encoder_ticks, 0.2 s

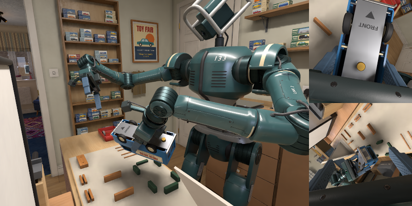R joints 65 56 -46 88 -71 82 64, 524 -243 264, 18 69 -70, -52 -54 -66, 110. L joints 64 28 -65 93 -81 69 -7, 456 -21 153, -13 -69 -71, -84 -30 45, 78. Torso joints 450. Base. Camera 773 432 390, -63 -75 -21, -76 64 -2
2793,2691,1528,3050,1245,2984,2779,110,2774,2370,1306,3101,1123,2838,1968,78,450,0,0,2048

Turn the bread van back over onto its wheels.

2793,2692,1529,3053,1246,2983,2780,110,2761,2375,1330,3077,1164,2803,2093,68,450,0,0,2048
